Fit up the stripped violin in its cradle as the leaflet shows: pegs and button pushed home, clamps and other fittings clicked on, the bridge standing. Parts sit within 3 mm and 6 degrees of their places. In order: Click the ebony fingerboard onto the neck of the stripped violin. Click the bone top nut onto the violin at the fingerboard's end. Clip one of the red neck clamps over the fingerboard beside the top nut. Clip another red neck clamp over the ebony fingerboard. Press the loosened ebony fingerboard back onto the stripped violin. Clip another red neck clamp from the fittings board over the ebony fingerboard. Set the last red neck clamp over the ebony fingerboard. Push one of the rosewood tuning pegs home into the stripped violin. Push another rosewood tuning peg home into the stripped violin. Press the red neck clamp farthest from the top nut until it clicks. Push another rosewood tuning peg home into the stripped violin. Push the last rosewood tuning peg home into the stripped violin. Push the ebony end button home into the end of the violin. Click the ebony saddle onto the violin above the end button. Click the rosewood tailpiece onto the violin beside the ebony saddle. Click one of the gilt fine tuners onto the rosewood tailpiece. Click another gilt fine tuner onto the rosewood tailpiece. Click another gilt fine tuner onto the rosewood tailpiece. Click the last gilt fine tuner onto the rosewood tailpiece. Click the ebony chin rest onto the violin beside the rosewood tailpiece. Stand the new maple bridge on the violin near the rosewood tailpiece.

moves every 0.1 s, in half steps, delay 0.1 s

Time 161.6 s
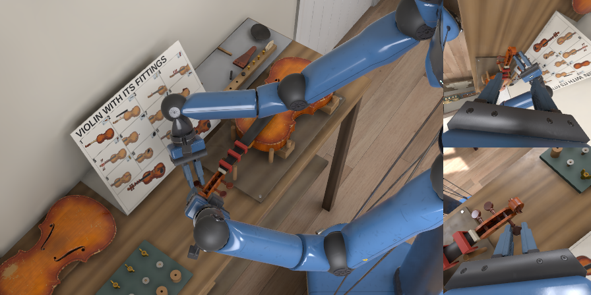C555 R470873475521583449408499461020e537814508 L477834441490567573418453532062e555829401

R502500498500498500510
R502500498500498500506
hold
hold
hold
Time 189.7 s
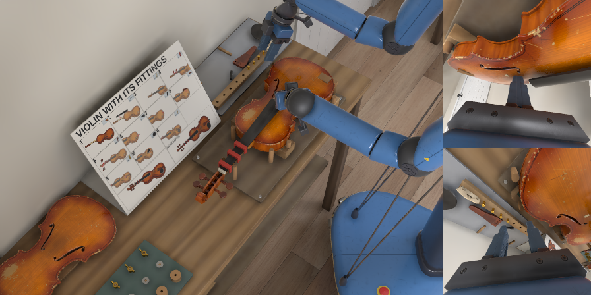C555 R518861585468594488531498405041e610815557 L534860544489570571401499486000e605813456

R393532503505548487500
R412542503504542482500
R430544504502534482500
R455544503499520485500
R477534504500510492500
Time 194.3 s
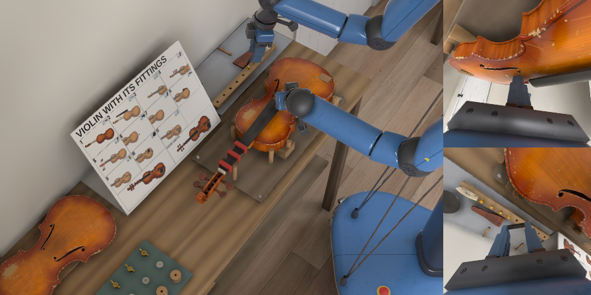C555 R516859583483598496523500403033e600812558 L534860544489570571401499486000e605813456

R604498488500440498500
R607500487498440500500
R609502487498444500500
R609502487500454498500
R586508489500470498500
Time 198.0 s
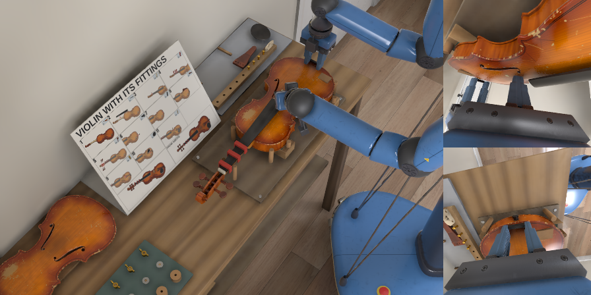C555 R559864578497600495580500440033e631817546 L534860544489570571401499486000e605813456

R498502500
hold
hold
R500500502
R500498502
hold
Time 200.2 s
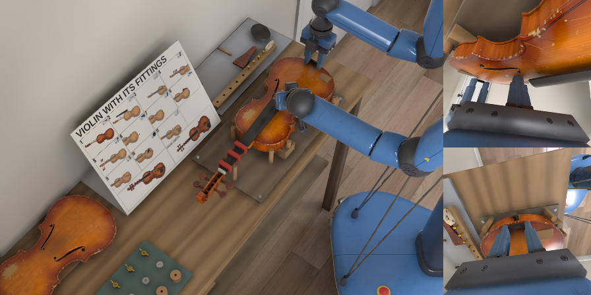C555 R559864578496600495580501440033e632817546 L534860544489570571401499486000e605813456

hold
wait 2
R498504502
R498502502500498498510
R498502502500498500506
R498502502500500500500
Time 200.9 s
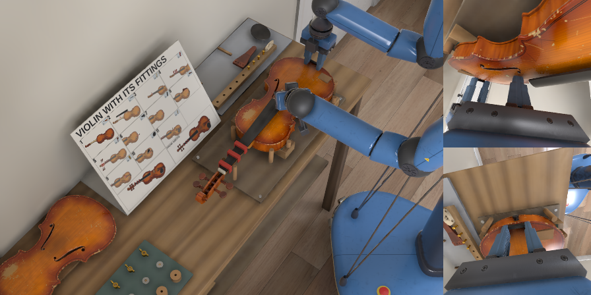C555 R559864577496600495581500441033e631817546 L534860544489570571401499486000e605813456

hold
hold
hold
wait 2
R500486502500500498500
R501472504503500496461
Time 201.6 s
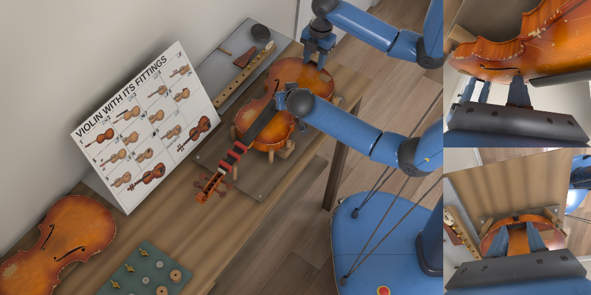C555 R559864578496600495581500441039e632817546 L534860544489570571401499486000e605813456

R502480509507502495500
R506496511509502494500
hold
hold
hold
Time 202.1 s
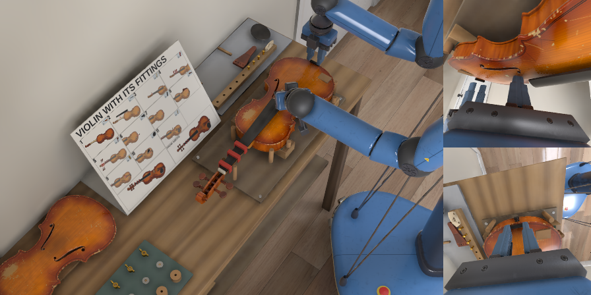C555 R560861579500600500580500440017e631817546 L534860544489570571401499486000e605813456

hold
hold
R498500502
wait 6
R498508500
R498516500500500498500
R500518500
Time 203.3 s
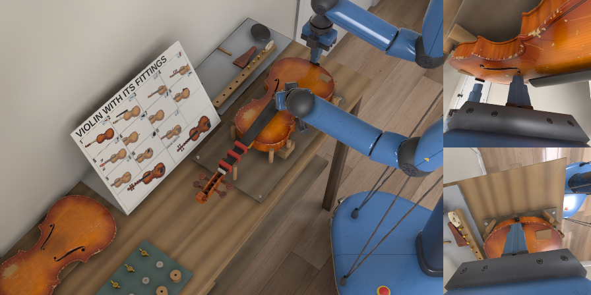C555 R560861579500600500580500440000e631817546 L534860544489570571401499486000e605813456

R498514502
R498508502
hold
hold
R498514502
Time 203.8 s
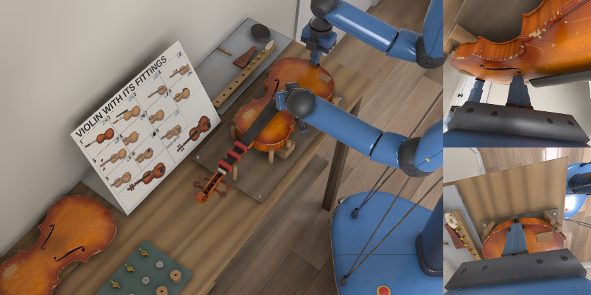C555 R560863579500600501580500440000e631817546 L534860544489570571401499486000e605813456

R498520502
R498524502
R498528502
R498530502
hold
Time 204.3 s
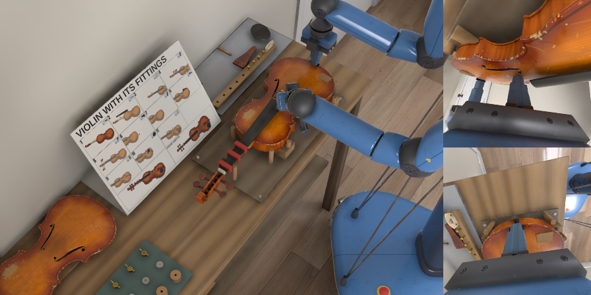C555 R560863579500600501580501440000e631817546 L535860544489570571401499486000e605813456

hold
R498524502
R498518502
R498512502
R498508502
R498506502
hold
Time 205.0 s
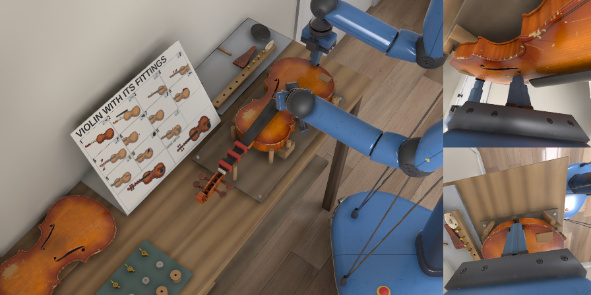C555 R560863579500600500580500440000e631817546 L534860544489570571401499486000e605813456

hold
R498498502
R498490502
R498490502
hold
hold
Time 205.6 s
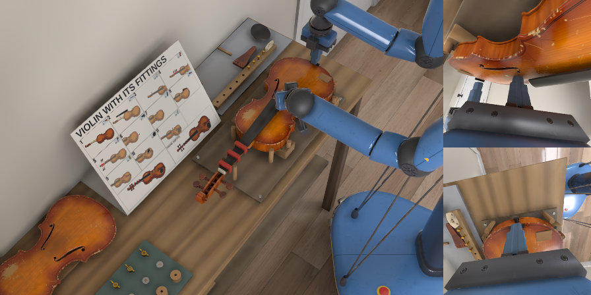C555 R560862579500600500580500440000e631817546 L534860544489570571401499486000e605813456

hold
hold
hold
hold
R493486503
R486474509500500500533
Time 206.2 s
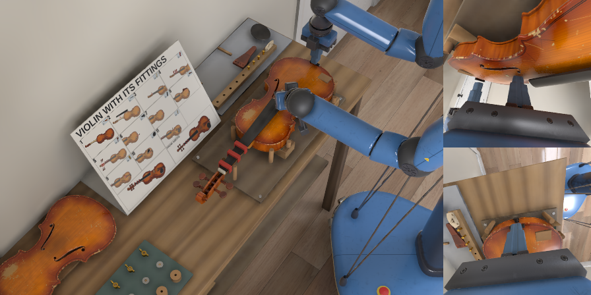C555 R560861579501600500580500440000e631817546 L534860544489570571401499486000e605813456

R458482528
R427500547
R411514556500498500500
R411520560
R413520560
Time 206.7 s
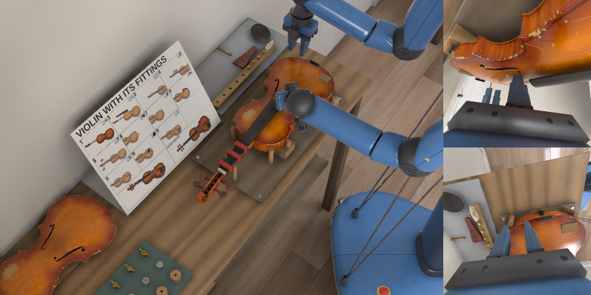C555 R544860589500600500581500441033e616816553 L534860544489570571401499486000e605813456

R413520558
R413522556500498500500
R413524556
R418532553
R425540548
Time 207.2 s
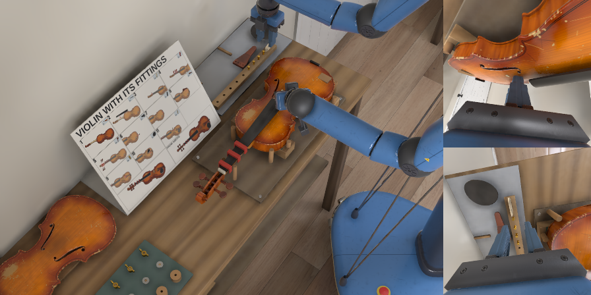C555 R521866605501600500581499441033e593808566 L534860544489570571401499486000e605813456

R446542534
R472538519
R491524506
R498508502
hold
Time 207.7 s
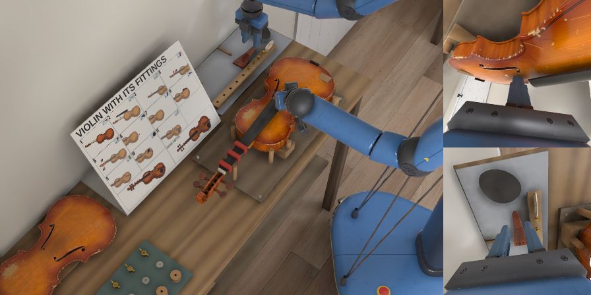C555 R512874611501600500581499441033e579798574 L534860544489570571401499486000e605813456

hold
hold
hold
hold
hold
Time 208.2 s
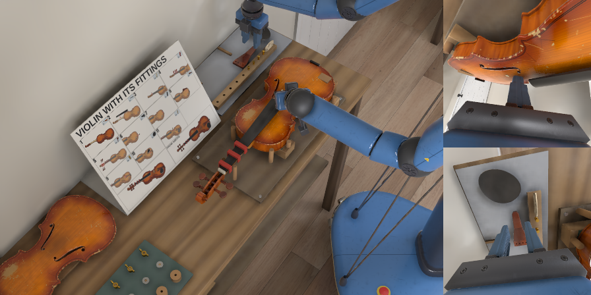C555 R512874611500600500581500441033e580798574 L534860544489570571401499486000e605813456

R498516502
R498530502
R498538502
R496540501
R496534501
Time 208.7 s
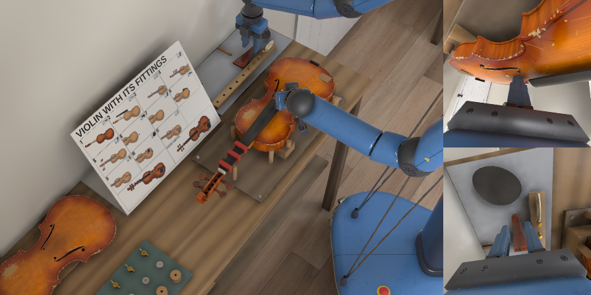C555 R512881611501600500581500441033e578797575 L534860544489570571401499486000e605813456

R498524500
R500512500
R500504500
hold
R498502502498500500467
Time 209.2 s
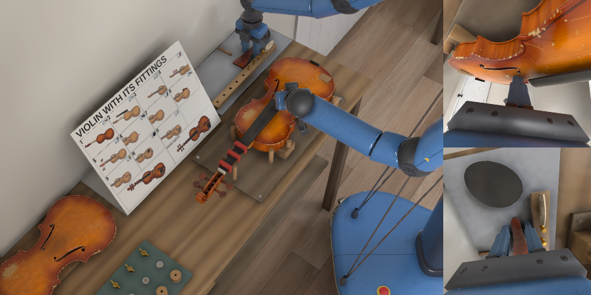C555 R511885611500600500581500441033e575794576 L534860544489570571401499486000e605813456

hold
hold
hold
hold
hold
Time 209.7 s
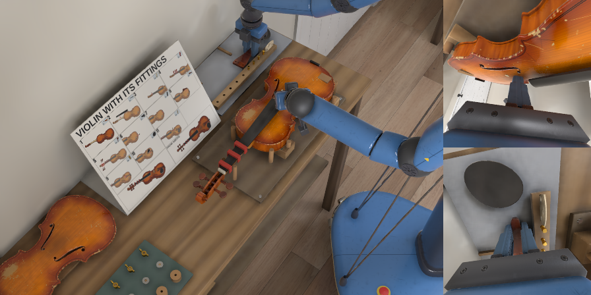C555 R511885611500600499581499441020e575793577 L534860544489570571401499486000e605813456

hold
hold
R498484500
R500466498
R510448490
R522434480500500500500
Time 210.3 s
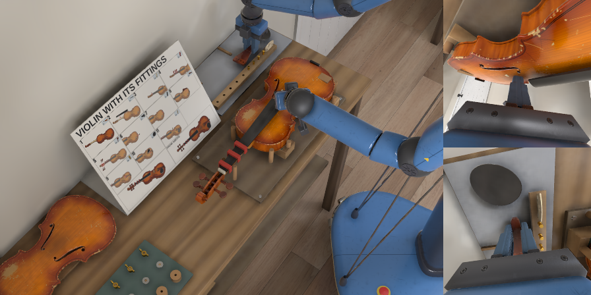C555 R512880611500600499581499441020e577796575 L534860544489570571401499486000e605813456

R539434467
R552440455
R562454445
R567470440
R572484437
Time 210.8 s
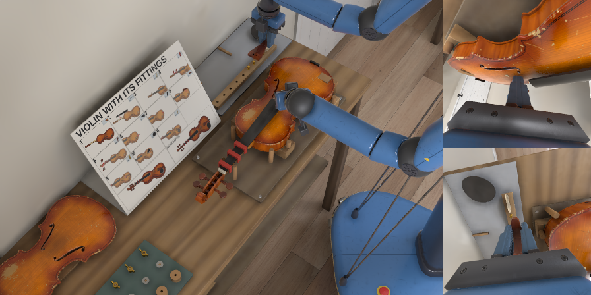C555 R525864599500600500581500441020e594809565 L534860544489570571401499486000e605813456

R572490437500502498500
R572488435
R572484437
R572482437498500500500
R569482438
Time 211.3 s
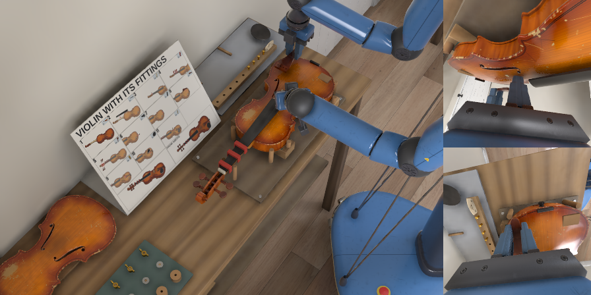C555 R545859582500600501580501441020e615816553 L534860544489570571401499486000e605813456

R552492453
R529508475
R510514490
hold
hold
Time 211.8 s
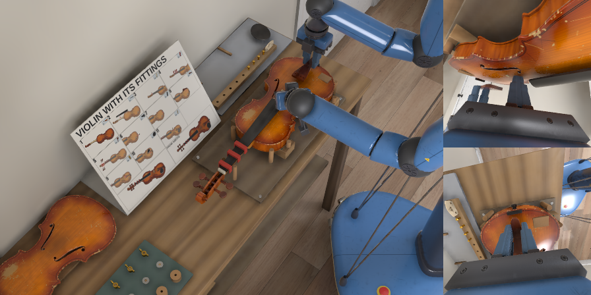C555 R556858573500600500580500441020e629817547 L534860544489570571401499486000e605813456

hold
hold
hold
hold
hold
R498508502500502500500
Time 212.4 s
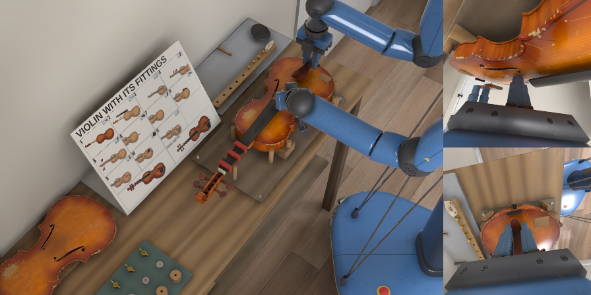C555 R556858573500600500580500441020e629817547 L534860544489570571401499486000e605813456

R500516502500504498500
R500518500
R498516500
R498514502
R500514502
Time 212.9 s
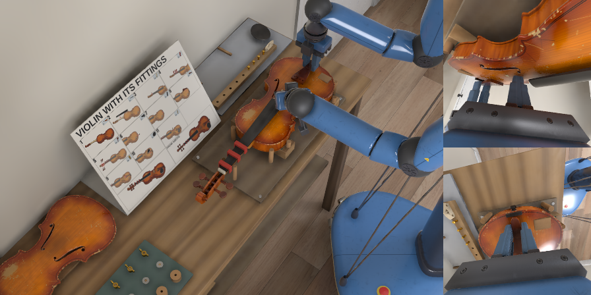C555 R556862573501600500579500439020e629817547 L534860544489570571401499486000e605813456

R500518502
R500522502
hold
R500518500
hold
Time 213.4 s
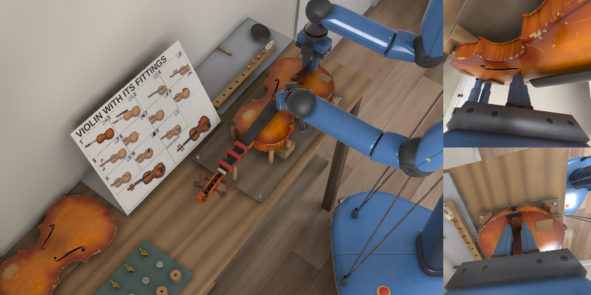C555 R556863573499600500579500439020e629817547 L535860544489570571401499486000e605813456

hold
R500514502
R500508502
R500502500
R500498500
hold
R500498500
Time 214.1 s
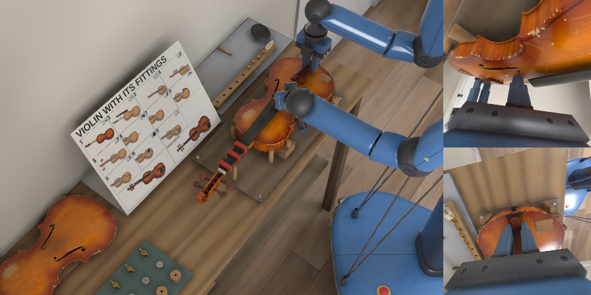C555 R556863573500600500579500439020e629817547 L534860544489570571401499486000e605813456

hold
hold
hold
R500502502498500500510
R500502502498500500506
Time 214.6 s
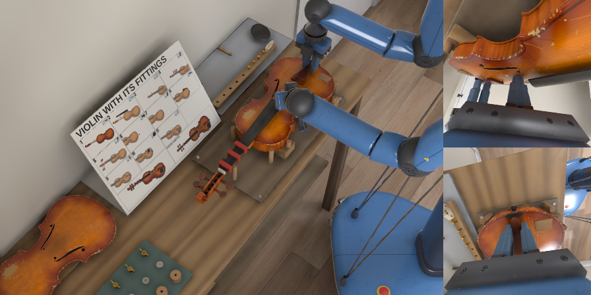C555 R556863573501600500579500439020e629817547 L534860544489570571401499486000e605813456

hold
hold
hold
hold
hold
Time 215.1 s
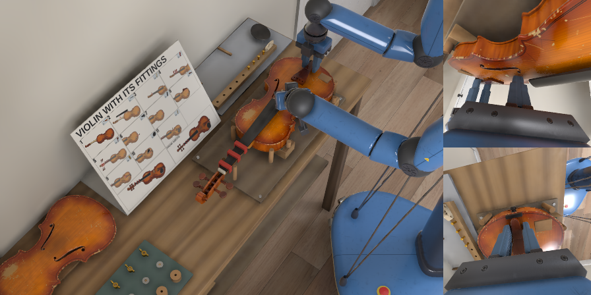C555 R556863574501600500579499439026e629817547 L534860544489570571401499486000e605813456

hold
hold
hold
R496500499
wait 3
R495484503
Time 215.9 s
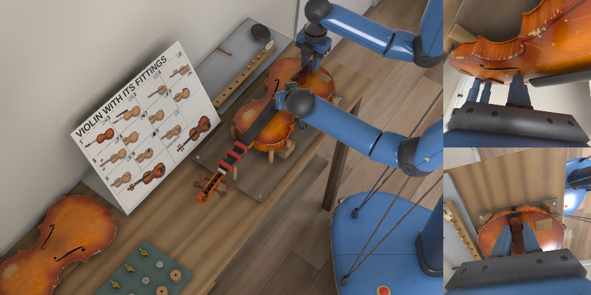C555 R556863573501600500579499439026e629817547 L534860544489570571401499486000e605813456

R485468511497500504500
R461468533490500508500
R436476555484500511500
R422490566481500513500
R417504569481500515492
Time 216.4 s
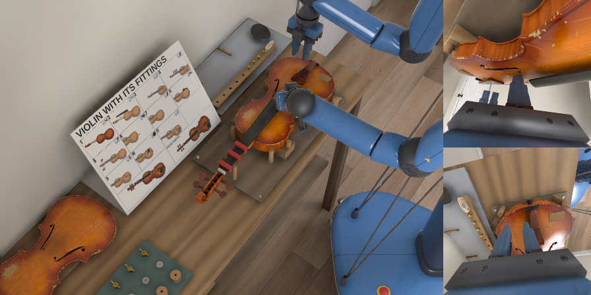C555 R546856581494599491579499439026e620817551 L534860544489570571401499486000e605813456

R417514567481500515500
R422522566481500515500
R424532562483500515500
R431542558485500513500
R453544540490500510500
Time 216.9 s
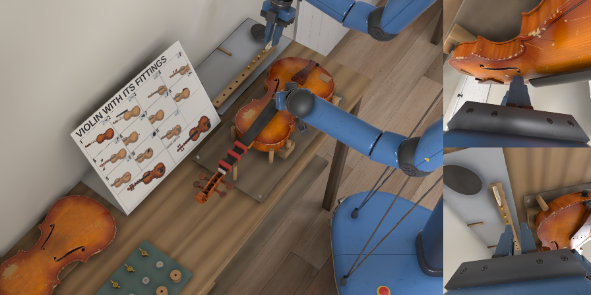C555 R524861599481594473580499440018e601811567 L534860544489570571401499486000e605813456

R476538520
R491524506500500502500
hold
hold
R498502500
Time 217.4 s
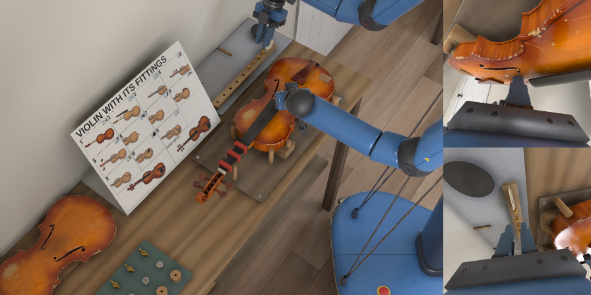C555 R520868603478593470580499440018e596807573 L534860544489570571401499486000e605813456

hold
hold
hold
hold
R498514500
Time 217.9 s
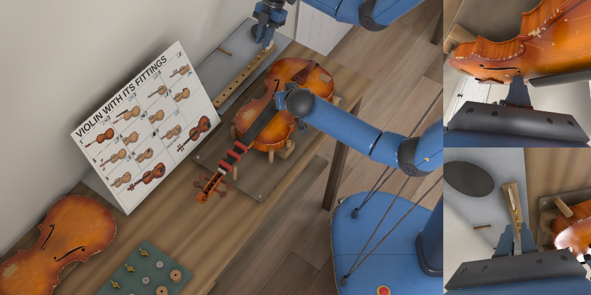C555 R520868603478593470580499440018e596807573 L534860544489570571401499486000e605813456

R498530500
R498540502
R500542502
R500534502
R498524502
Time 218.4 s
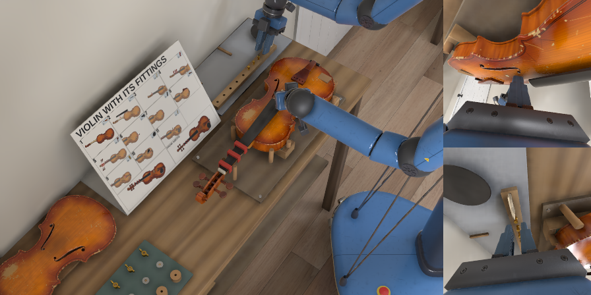C555 R520876603478593470580499440018e595807573 L534860544489570571401499486000e605813456

R498512502
R498504500
hold
R498502500500500500482
hold
hold
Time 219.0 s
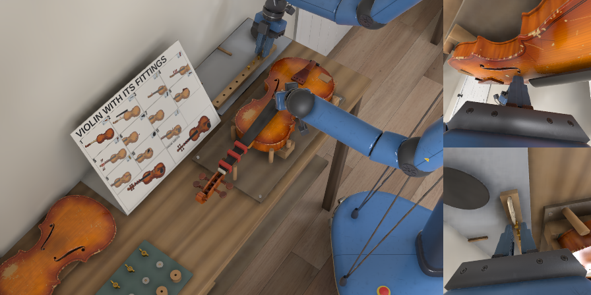C555 R520879603478593470580500440018e594806574 L534860544489570571401499486000e605813456

hold
hold
hold
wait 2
R498482502
R500458498
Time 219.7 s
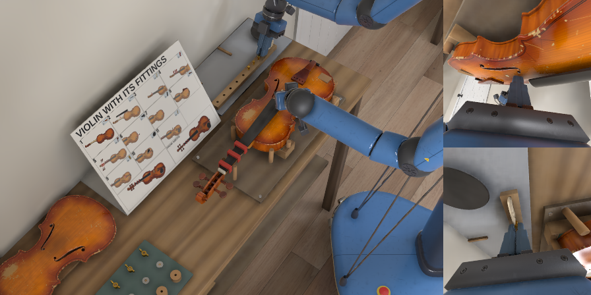C555 R520878603478593470580499440006e594806574 L534860544489570571401499486000e605813456

R510436480
R523424458
R533432435
R543448419
R549468410
